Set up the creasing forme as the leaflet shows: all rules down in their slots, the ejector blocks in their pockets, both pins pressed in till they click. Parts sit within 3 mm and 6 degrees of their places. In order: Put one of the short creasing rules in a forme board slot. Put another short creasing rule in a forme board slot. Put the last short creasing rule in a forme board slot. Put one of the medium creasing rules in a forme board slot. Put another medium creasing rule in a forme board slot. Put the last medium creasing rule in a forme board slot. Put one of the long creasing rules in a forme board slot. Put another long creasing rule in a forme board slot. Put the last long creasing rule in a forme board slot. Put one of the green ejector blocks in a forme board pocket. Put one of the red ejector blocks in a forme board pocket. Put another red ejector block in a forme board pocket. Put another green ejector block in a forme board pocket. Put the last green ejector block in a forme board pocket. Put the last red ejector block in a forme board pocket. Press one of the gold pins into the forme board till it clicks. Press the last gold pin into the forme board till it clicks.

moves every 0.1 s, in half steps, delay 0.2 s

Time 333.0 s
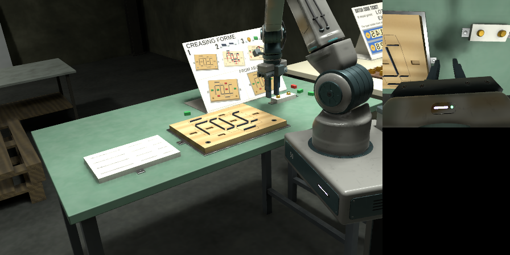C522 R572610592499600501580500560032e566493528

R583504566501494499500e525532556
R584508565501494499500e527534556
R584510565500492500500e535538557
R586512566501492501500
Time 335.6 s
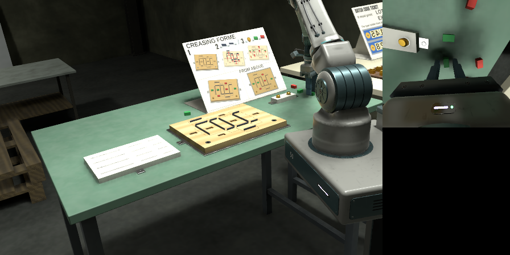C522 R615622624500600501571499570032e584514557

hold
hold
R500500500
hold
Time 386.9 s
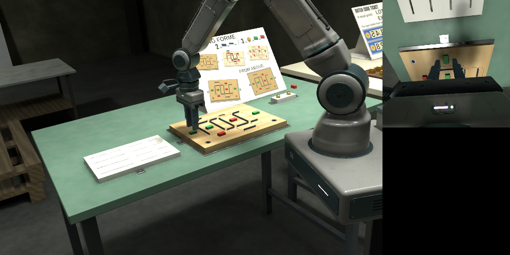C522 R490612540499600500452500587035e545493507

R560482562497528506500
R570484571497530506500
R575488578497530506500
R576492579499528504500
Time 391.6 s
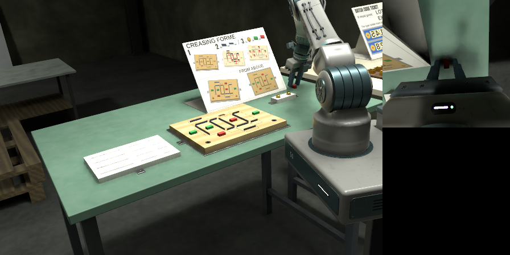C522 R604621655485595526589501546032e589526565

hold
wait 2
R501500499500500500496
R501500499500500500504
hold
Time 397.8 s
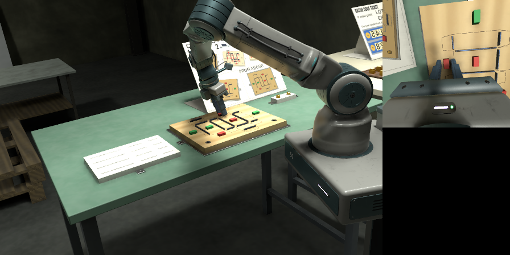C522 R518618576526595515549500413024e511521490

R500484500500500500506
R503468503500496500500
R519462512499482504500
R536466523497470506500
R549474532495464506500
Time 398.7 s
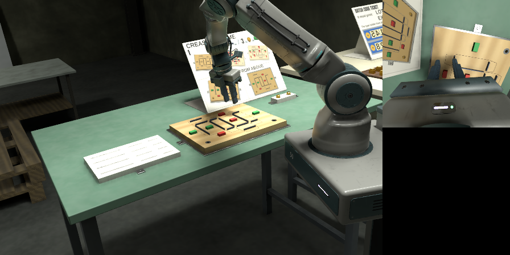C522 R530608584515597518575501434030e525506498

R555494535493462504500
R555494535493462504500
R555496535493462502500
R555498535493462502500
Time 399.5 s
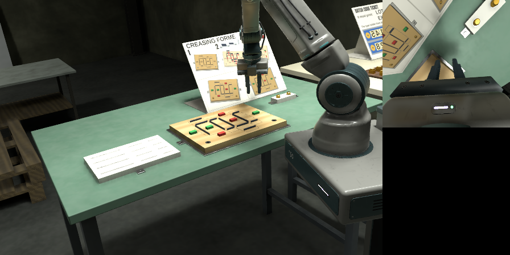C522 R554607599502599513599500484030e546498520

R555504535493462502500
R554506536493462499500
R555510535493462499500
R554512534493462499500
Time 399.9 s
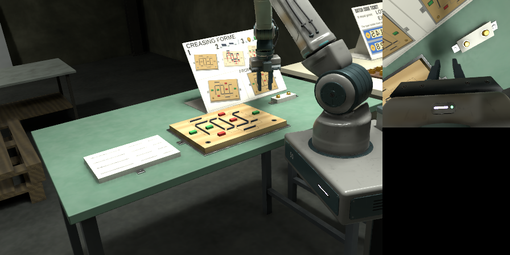C522 R566608606499600508599500513030e554499531

R552516532493462499500
R541522527494462497500
R528524520494466497500
R513516509496478499500
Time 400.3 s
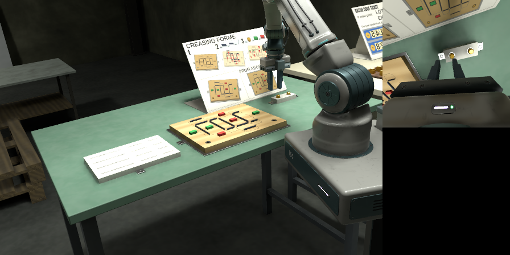C522 R576611613499600502592500540030e561504541

R506506503
R501502499
hold
hold
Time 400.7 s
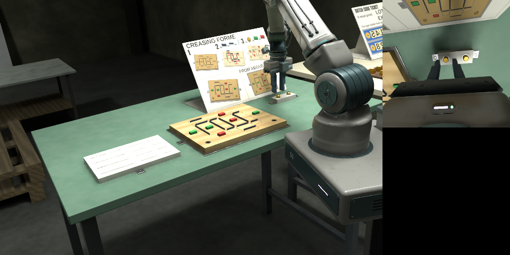C522 R578613614500600500587500549030e562506543

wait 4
R500508497
R500518497
R500524497
R500522500
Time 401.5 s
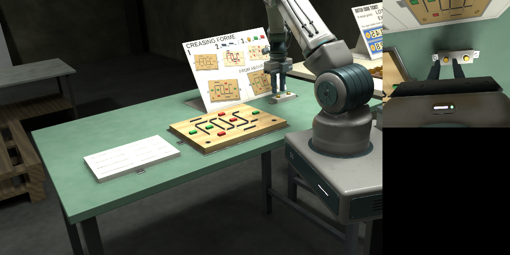C522 R578615614500600500587500549030e562506544

R500514500
R499506499
R499502499
hold
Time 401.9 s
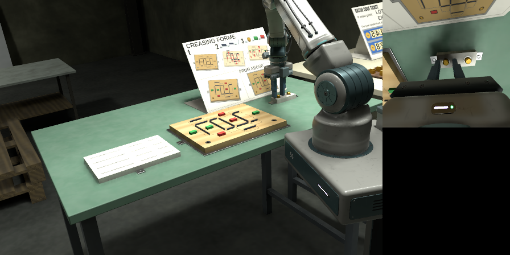C522 R578619614500600500587500549030e562508545

R500500500500500500470
hold
R500500500
hold
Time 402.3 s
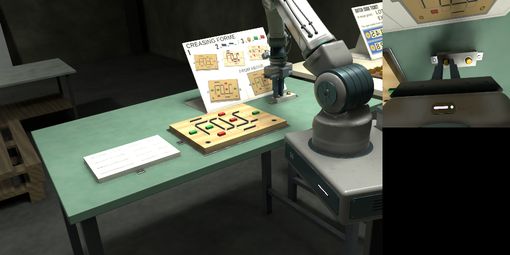C522 R578619614500600500587500549014e562508545

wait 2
R500484500
R499466499
R495454485
R492454465
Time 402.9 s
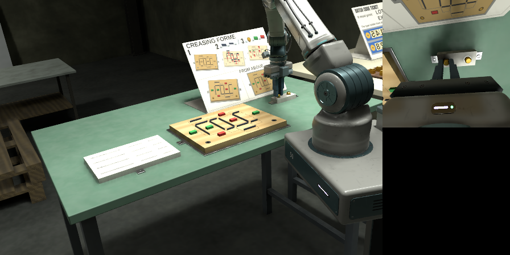C522 R578615614500600500587500549014e562506544

R484462435
R476472409
R471482396
R472488395
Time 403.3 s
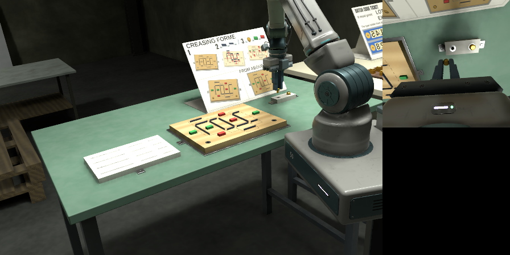C522 R574608601500600501587500549014e562497531

R472494395499500499500
R472498392
R471502391
R471506393
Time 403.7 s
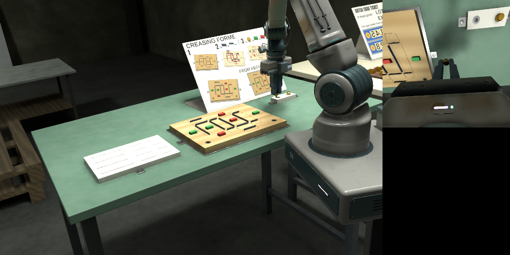C522 R568606579500600501587500549014e565487515

R474514399
R476520409
R482524434500500500500
R489524459
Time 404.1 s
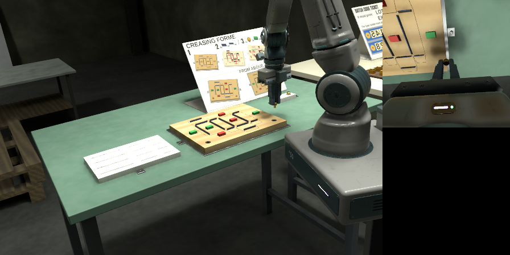C522 R562609557500600500587500549014e570482502

R495518482
hold
R500502500
hold
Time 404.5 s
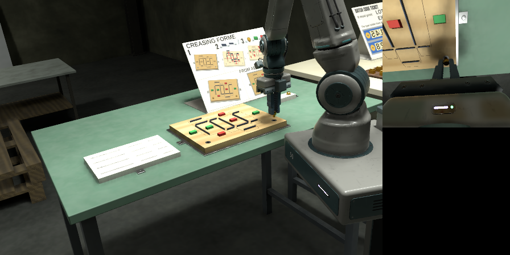C522 R561613552500600501587500549014e569482502

hold
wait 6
R499506499
R500512497501500499500
R500514497
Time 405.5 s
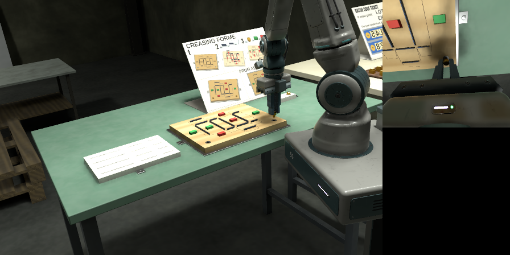C522 R561613552500600501587500549014e568482502

R500514500
R500514500
R500516500
R500518500
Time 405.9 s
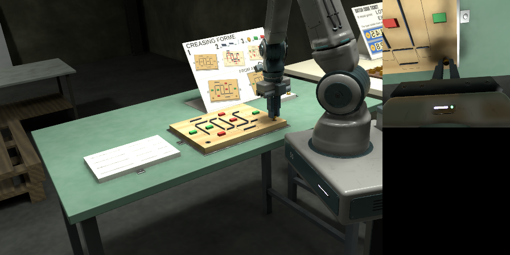C522 R560616551500600501587499549014e566483504

R500518500
R500516500
R500512500
R500512500500500500500
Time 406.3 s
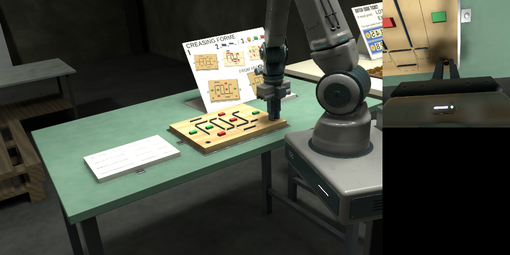C522 R560618551500600501587499549014e565484506

hold
hold
R500506500
R500502500
R500500500
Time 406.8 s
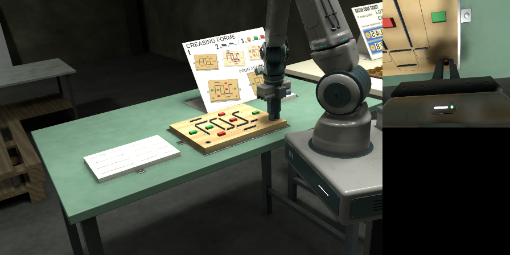C522 R561618551500600501587500549014e565484506

R500498500
hold
hold
R500500500
R500502500500500500514
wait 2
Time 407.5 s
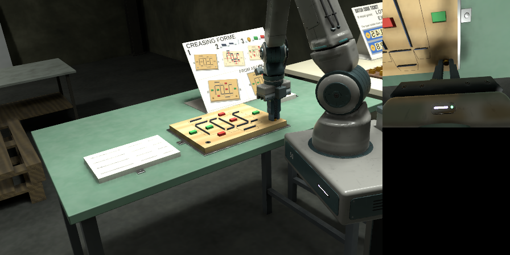C522 R561618551500600501587499549014e565484506

hold
hold
hold
R500484500
R503468506500500500505e513488474
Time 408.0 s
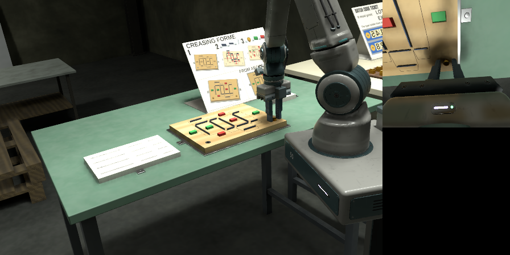C522 R560618551500600501587499549028e565484506

R511460527
R520462552
R531470575500500500497
R537478589
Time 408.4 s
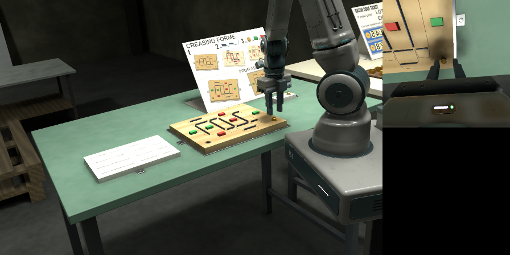C522 R563611557500600501587499549033e568483503

R540486595
R540490598
R540494598
R539496596
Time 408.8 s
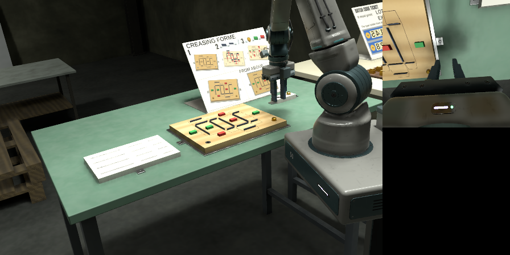C522 R571607576500600501587500549030e566486514

R539500596
R542504596
R542506596
R540510595
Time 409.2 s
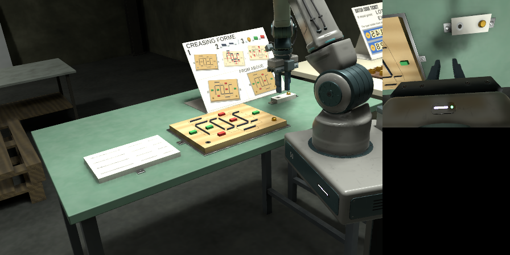C522 R580607597500600501587499549030e564494529

R537514589501500501500
R533520582
R525524559
R514524535
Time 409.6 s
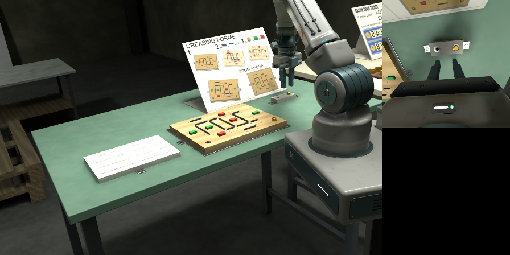C522 R588610616500600501587500549030e567505544

R505516515
hold
R500502500
hold
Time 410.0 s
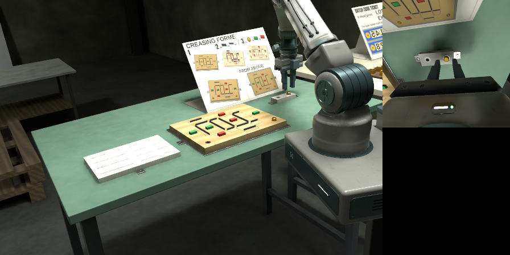C522 R590613621500600501587500549030e568509549

hold
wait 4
R500508500
R501518499
R501524499
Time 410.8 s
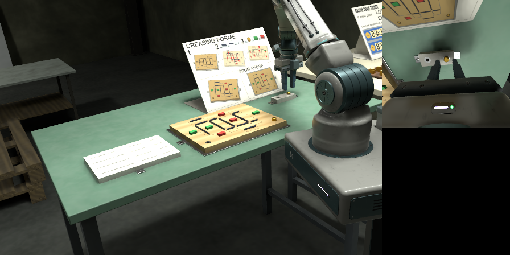C522 R590614621500600501587499549030e568509549

R500522500
R500516500
R500508500
R500502500
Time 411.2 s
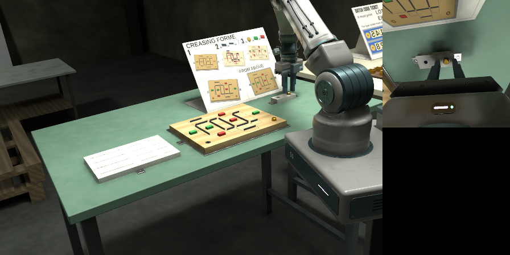C522 R590618621500600501587499549030e568511551

hold
R500500500500500500470
hold
hold
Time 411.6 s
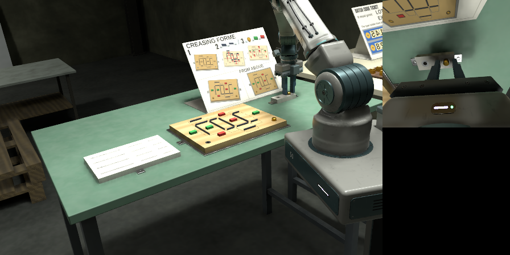C522 R590619621500600501587499549018e568511551

hold
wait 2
R500482500
R499466499
R490460488
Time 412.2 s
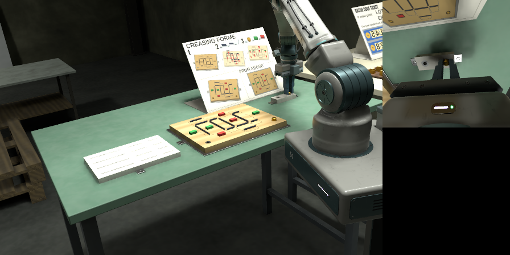C522 R590618621500600501587499549014e568510550

R478464474
R459470453e474466454
R444476434
R432484420
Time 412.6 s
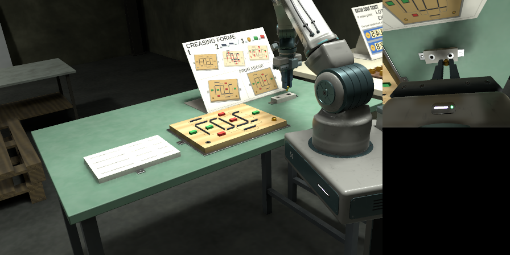C522 R586610615500600502587499549014e566504543

R431488416
R429490415
R428490416
R428492416
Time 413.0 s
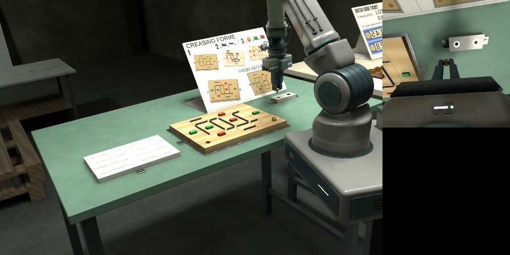C522 R571607598500600502587499549014e560495528

R429496418499500499500
R431498416
R429496415
R428496416
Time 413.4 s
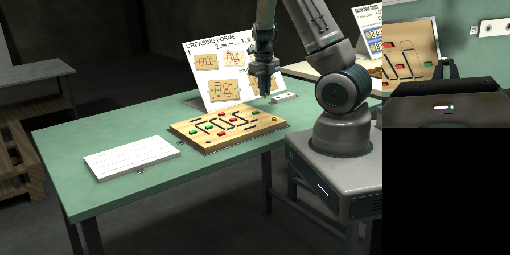C522 R555606580500600501587499549014e558489514

R428498416
R428500416
R429502415
R429502415
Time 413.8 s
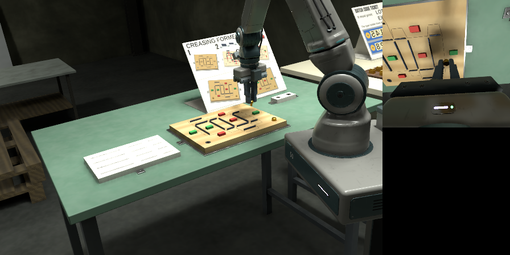C522 R540606562500600501587499549014e558485502

R429504418
R429504418
R428506416
R428506416
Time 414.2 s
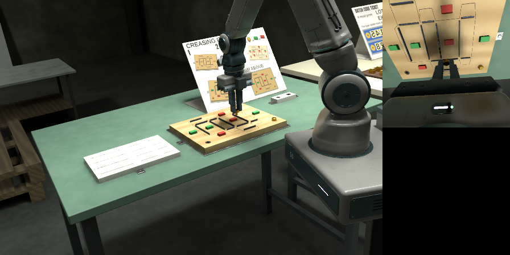C522 R524607545500600501587499549014e557484493

R429508418
R432512420
R438516426
R453520445
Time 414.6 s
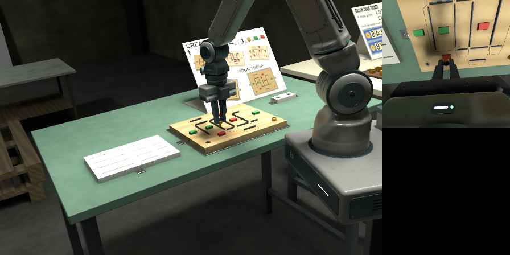C522 R509609527500600501587499549014e552485486

R470520464
R487514485
R496506496
R500502500
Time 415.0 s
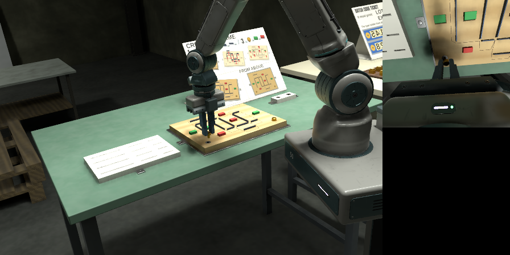C522 R502613519500600501587500549014e547488482

hold
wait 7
R500506500
R499512499
R499514499
